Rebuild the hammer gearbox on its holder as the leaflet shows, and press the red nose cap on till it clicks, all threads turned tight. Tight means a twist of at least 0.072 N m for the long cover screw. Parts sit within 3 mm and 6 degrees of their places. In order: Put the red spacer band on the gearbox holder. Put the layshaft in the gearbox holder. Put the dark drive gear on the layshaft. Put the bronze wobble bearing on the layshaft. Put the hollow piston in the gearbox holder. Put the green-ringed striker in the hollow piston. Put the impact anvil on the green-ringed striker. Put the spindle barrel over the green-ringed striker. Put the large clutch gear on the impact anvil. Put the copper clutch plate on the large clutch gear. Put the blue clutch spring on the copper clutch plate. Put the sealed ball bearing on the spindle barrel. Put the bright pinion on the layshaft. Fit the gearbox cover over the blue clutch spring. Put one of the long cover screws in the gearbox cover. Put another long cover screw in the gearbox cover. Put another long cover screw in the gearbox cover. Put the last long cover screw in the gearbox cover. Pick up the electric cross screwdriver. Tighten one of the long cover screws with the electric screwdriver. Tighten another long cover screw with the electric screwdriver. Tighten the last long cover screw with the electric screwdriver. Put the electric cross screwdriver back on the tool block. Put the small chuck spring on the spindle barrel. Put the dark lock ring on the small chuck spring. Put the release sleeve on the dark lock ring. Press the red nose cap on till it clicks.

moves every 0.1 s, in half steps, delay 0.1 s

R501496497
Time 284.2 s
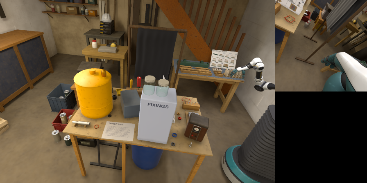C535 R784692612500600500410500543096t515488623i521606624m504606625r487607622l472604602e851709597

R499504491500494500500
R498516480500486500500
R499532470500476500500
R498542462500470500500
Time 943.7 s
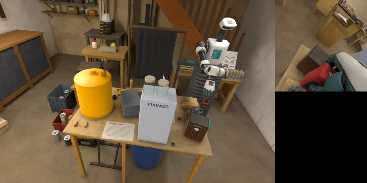C535 R654683502496600500470499405034t524523624i519574626m503571625r487566621l472568609e683663596

hold
Rr500502500
hold
R504510502
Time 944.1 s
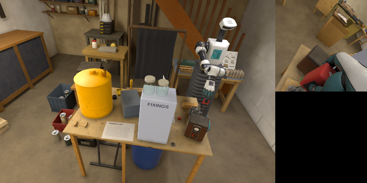C535 R654683502496600500470499405034t524523624i519574626m503571625r488563621l472568609e683663596

Rr500497499
hold
hold
Rt497537485r500499500
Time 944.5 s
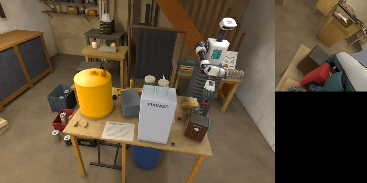C535 R654683501496600500470498405034t524523624i519574626m503571625r488563621l472568609e683663596

hold
Rr500501500
hold
hold
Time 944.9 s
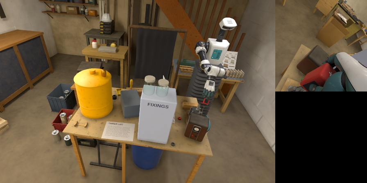C535 R654683501496600500470499405034t524523624i519574626m503571625r487564621l472568609e683663596

Rm501487495r500497499
hold
hold
Rr501500500
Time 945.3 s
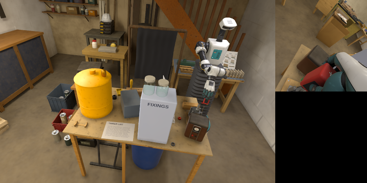C535 R654683501496600500470499405034t524523624i519574626m503571625r487563620l472568609e683663596

hold
hold
R503510505
Rr500498500
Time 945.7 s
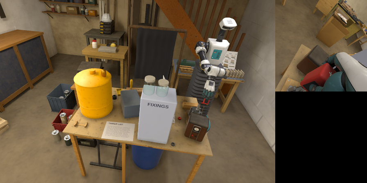C535 R654683501496600500470499405034t524523624i519574626m503571625r488563620l472568609e683663596

hold
hold
Rr500502501
hold
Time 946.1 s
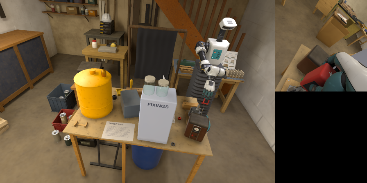C535 R654683502496600500470498405034t524523624i519574626m503571625r488563621l472568609e683664596

R504508502
hold
hold
hold
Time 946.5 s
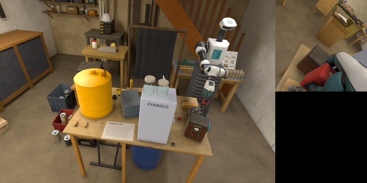C535 R654684502496600500470498405034t524523624i519574626m503571625r488564622l472568609e683664596

hold
hold
R502506503
hold
